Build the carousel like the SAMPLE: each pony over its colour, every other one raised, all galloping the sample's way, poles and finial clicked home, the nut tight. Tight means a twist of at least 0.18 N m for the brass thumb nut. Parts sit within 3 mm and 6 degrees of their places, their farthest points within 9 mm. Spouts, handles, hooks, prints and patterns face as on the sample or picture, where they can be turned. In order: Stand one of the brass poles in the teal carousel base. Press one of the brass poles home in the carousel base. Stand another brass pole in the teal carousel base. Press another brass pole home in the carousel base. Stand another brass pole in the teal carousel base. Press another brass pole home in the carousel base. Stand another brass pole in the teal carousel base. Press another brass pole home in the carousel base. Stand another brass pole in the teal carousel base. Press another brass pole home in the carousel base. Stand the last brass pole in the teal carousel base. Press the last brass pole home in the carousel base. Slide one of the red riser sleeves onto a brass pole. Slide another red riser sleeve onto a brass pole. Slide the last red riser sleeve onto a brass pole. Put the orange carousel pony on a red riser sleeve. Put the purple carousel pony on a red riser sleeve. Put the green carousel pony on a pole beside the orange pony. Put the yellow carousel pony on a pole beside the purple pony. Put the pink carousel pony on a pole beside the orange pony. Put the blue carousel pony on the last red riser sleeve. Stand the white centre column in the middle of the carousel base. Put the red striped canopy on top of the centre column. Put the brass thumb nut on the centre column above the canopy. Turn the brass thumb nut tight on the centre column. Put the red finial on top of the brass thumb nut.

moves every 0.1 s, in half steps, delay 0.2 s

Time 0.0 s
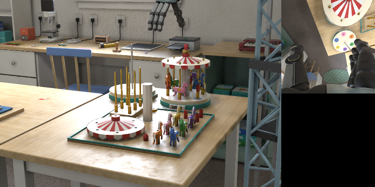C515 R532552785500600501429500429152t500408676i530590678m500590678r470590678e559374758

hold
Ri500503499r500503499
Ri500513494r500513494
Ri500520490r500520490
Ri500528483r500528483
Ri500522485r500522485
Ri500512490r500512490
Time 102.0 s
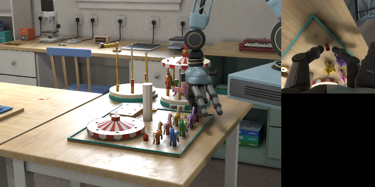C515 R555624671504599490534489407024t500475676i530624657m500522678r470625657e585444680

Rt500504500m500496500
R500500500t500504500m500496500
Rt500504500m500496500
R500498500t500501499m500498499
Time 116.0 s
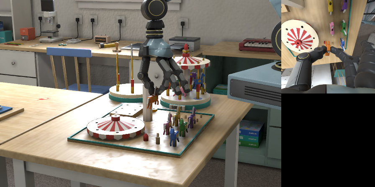C515 R513589635501599487582492444006t500485675i530605672m500514678r470605672e587436664

R478460612500536500500
R478464615500536500500i500496502r500496502
R477468617503536500500
R478470615503536500500
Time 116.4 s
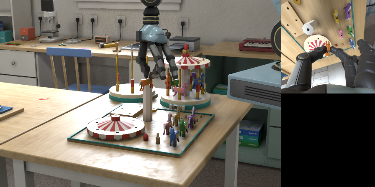C515 R509581658497599487565492424006t500485675i530598675m500514678r470598675e596434667

R480472616500536500500
R477476620500534500500
R476478621502534501500
R476480621503532500500
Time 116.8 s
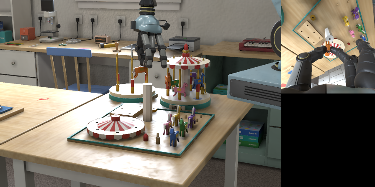C515 R504574682494599488543491410006t500485675i530594677m500514678r470595677e598435672

R478482622503530500500e486518532
R477484624502528501500e481524536
R475488626502526501500
R476492628502524501500
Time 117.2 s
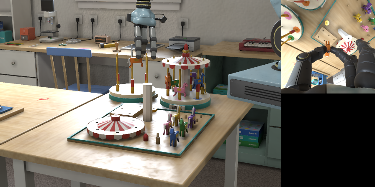C515 R499570707492599490522492403006t500485675i530594677m500514678r470594677e597439679

R476496628500520500500
R477502617500514500500
R479506601503508500500
R485508571
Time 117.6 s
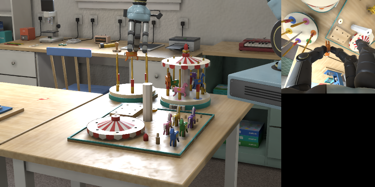C515 R494569733490599490507491401006t500485675i530594677m500514678r470594677e593447690

R491508543
R496504519
hold
hold
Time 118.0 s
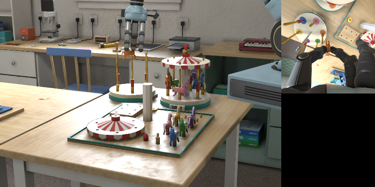C515 R491570746491599492505492400006t500485675i530594677m500514678r470594677e589454698

hold
hold
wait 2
R506500512499498502500
R515502523
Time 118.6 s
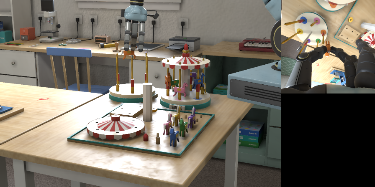C515 R491570747490599492505493400006t500485675i530594677m500514678r470594677e589454698

R518508526
R511512518497500500500
R504514508
R502516504
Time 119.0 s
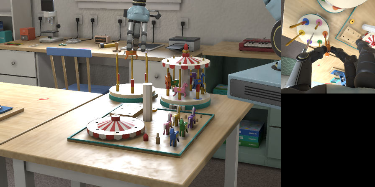C515 R494571750490599491506492400006t500485675i530594677m500514678r470594677e590455700

R503516500
R500516500
R500522500
R500528500
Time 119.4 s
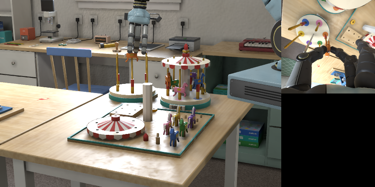C515 R494574751490599490506491401006t500485675i530594677m500514678r470594677e590457702

R501546498
R500564500
R500574500
R500570500
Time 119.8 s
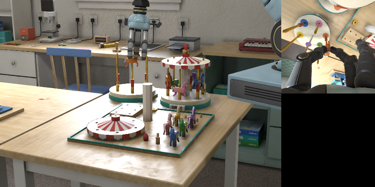C515 R494582751490599490506491401006t500485675i530594677m500514678r470594677e589459704

R501560498
R500550500t500508497m500487495
R500534500t500503499m500495498
R502520501t500499500m500501500
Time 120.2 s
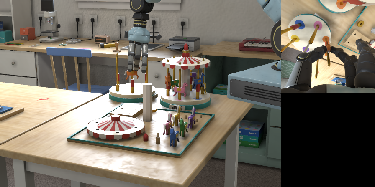C515 R494596751490599490506491401006t500485675i530594677m500514678r470594677e586465708

hold
Rt500499500
R500500500t500499500m500500499
Rt500497500m500502500
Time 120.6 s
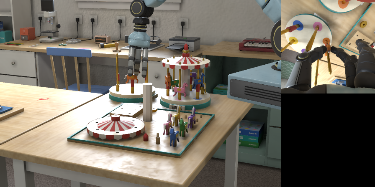C515 R494599751490599490506491401009t500484676i530594677m500516678r470594677e584467710

Rt500494500i500510495m500505500r500510495
Rt500494500i500517491m500505500r500517491
Rt500496500i500523486m500503500r500523486
Ri500519487r500519487
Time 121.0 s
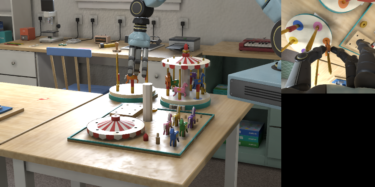C515 R494599751490599490506491401015t500480676i530599675m500519678r470599675e585467710

R500498500i500512491
R500482500i500508493r500507494
R500466500t500499500m500501500r500504496
R501450498r500503497
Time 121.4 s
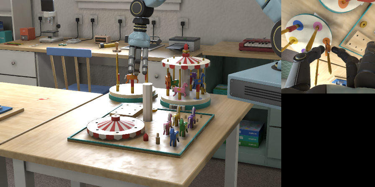C515 R494599751490599490506491401020t500477676i530621660m500520678r470621661e584467710

R504446498500498500500i500504496
R515452486499492502500
R531462471500484503500r500501499
R552474446499474504500i500503497
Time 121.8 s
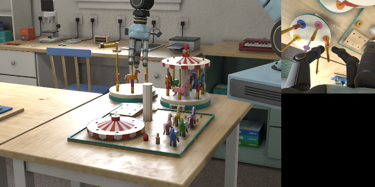C515 R495589751489599491507491401022t500477676i530621660m500521678r470624658e587463707

R564482425498466506500
R568494413497462508500e561452470
R569500409497460508500i500503497
R567506408496460505500
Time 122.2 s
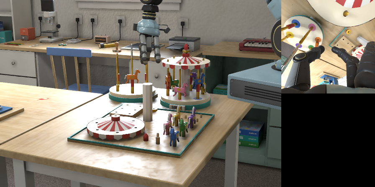C515 R505585739488599488526492404022t500476676i530620661m500521678r470625657e597454702

R567508408496460505500i500503497
R566512407495460506500i500503497
R565514404494460505500i500503497
R562516404494462505500i500506494
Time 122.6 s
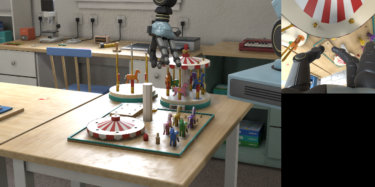C515 R519586720487598484552493415022t500476676i530619662m500521678r470625657e608446696

R559518405494462505500i500507494
R562522402492464504500e546498509
R560524400492464504500i500504497e556514531
R556528400493466502500i500503497e561528549
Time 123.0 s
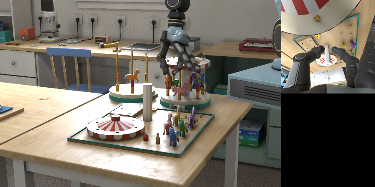C515 R532590700489597478574493433022t500476676i530621661m500521678r470625657e617442693

R554530398495468504500e557540561
R549534395493470502500e547552571
R545538397493472502500e534562579
R533540403494480501500e503554564
